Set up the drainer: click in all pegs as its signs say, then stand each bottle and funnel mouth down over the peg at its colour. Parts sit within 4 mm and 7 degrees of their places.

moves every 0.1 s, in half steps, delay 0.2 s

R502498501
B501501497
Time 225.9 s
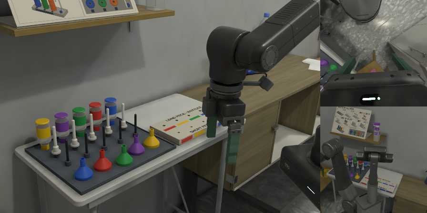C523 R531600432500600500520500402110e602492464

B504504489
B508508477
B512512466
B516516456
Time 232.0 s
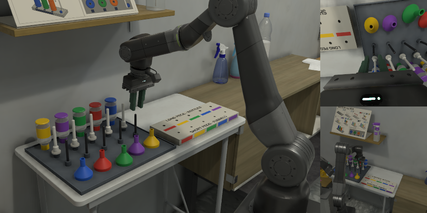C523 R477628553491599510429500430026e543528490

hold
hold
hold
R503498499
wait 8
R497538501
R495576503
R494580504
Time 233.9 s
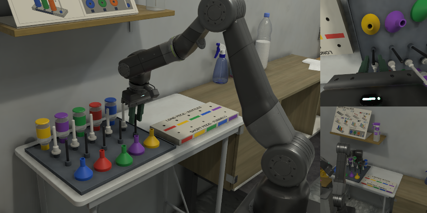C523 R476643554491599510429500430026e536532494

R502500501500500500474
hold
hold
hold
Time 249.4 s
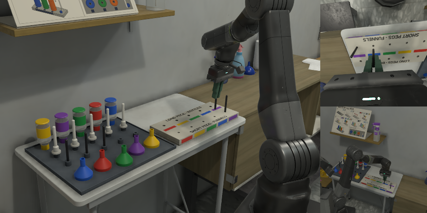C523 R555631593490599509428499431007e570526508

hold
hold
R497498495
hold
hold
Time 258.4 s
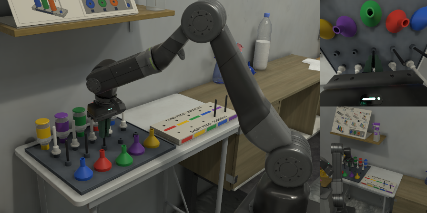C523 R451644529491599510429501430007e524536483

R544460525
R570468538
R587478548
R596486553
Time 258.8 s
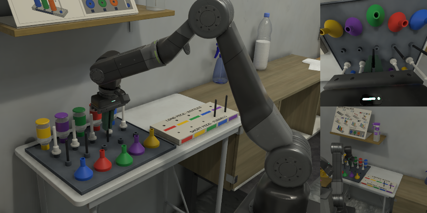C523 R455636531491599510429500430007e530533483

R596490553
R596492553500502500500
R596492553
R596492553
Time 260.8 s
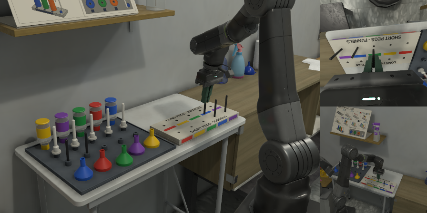C523 R543631580491599510428500431007e567523499

hold
hold
R499498496
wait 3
R498522499
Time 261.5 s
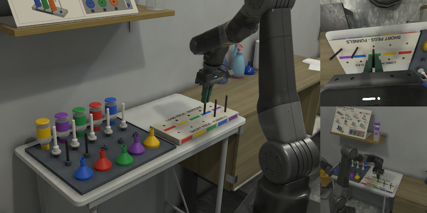C523 R542631580491599510428500431007e567523498

R498542499
R498540499
R501524498
R499514496
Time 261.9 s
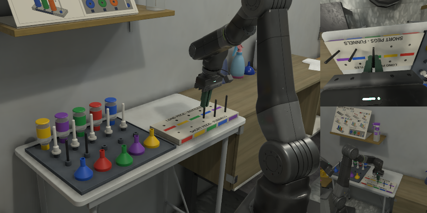C523 R542637580491599510428500431007e566524501

R497510495
R501510498
R502514501
R500518500
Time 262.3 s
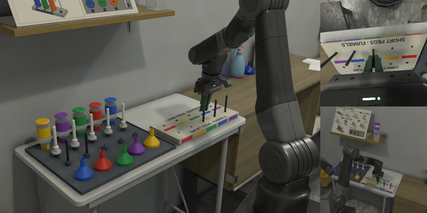C523 R542640580491599510428501431007e565525503

R500518500
R500514500
hold
hold
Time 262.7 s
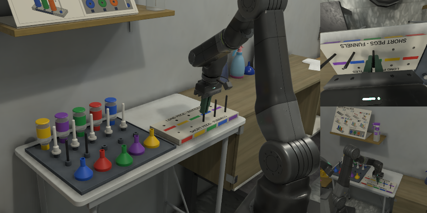C523 R542643580491599510428500431007e564526504

hold
R498510499
R498512499
R498514499
hold
R500508500
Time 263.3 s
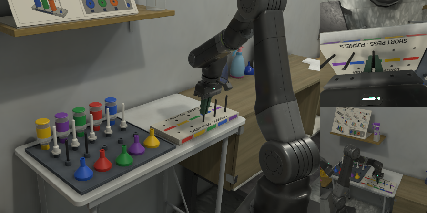C523 R542643580491599510428500431007e564526505

R501500498
R501498498
hold
hold
R501498498500500500519
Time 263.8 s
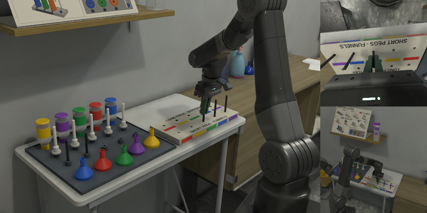C523 R542643580491599510428500431007e564526504

hold
hold
hold
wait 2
R499478497
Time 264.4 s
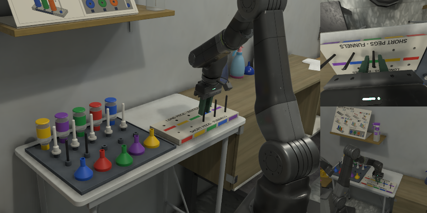C523 R542643580491599510428500431026e564526504

R497444497
R494414494
R488398492
R476394484
R461400472
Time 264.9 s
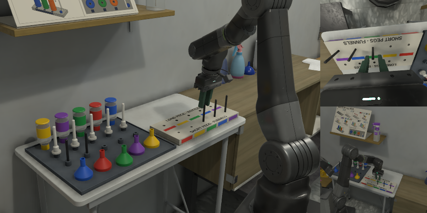C523 R541633579491599510428500431026e567523499

R442422460
R421452451
R409482443
R406504441499498502500
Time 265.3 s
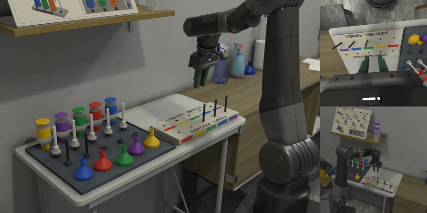C523 R533612574491599510428500431026e569520488

R406518440
R406522440
R406522440
R408522440
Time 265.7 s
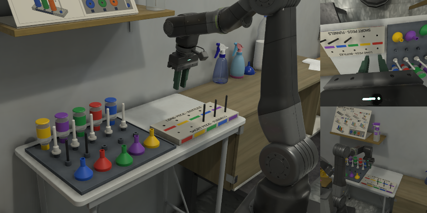C523 R513612562491599510428500430026e565519484

R408520440
R406520440
R406520440
R407520442
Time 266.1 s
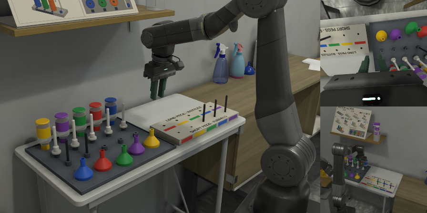C523 R493616549491599510428500430026e557521483

R407520442
R408520440500498500500
R408520440
R408520440
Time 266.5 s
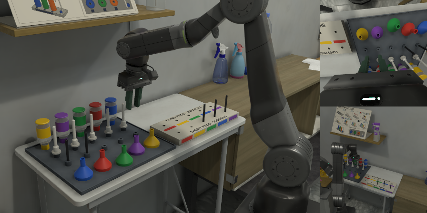C523 R472621537491599510428500430026e546524481

R408520440
R409522443
R423522452
R443522462
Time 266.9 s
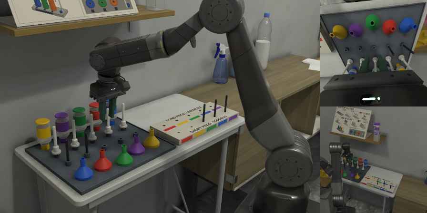C523 R452626524491599510429501430026e532530479

R468516477
R488506492
hold
hold
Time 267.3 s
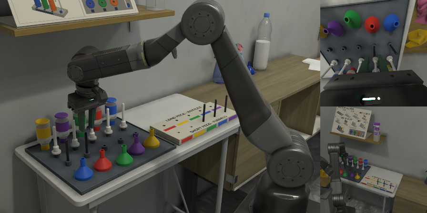C523 R439631515491599510429501430026e523536477

hold
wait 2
R504498501
hold
hold
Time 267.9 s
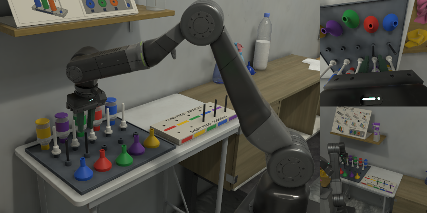C523 R438631515491599510429500430026e522536477

hold
R499532502
R499562504
R499564504
R502544501
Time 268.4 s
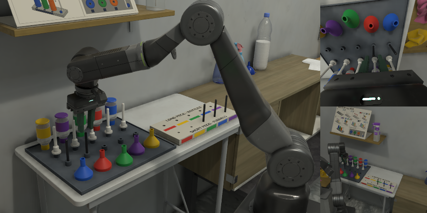C523 R438633516490599510429500430026e521537477

R502522501
hold
hold
R503498499500500500474
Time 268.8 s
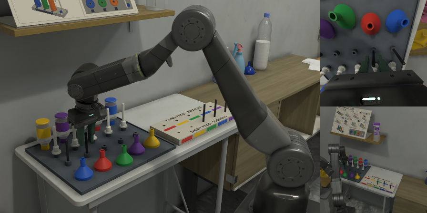C523 R438644516491599510429500430026e517540478

hold
hold
hold
hold
hold
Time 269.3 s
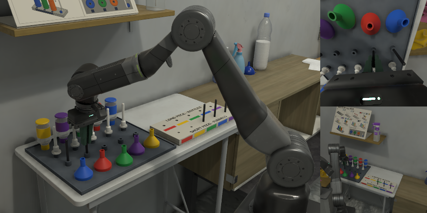C523 R438644516491599510429500430007e517540478

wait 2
R502482501
R506464502
R522454511
R544454525
R569460540
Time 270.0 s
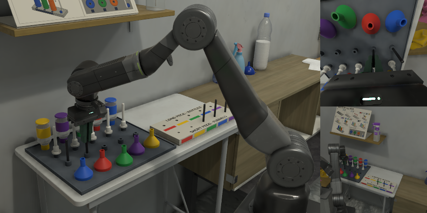C523 R438640516491599510429500430007e519539478

R586466547
R594472552
R596478553
R598482553500502500500
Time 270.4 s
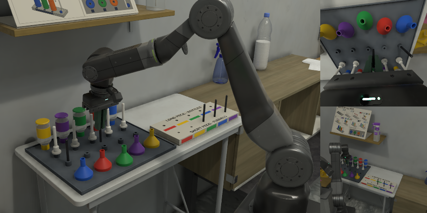C523 R451632524490599510429500430007e530532480

R596482553
R596482553
R598486555
R598488555
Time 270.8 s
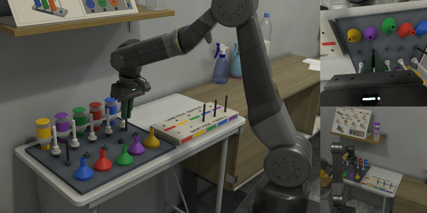C523 R472628535490599510428499430007e544525482

R596490553
R596494553
R598498553
R598502553501502498500
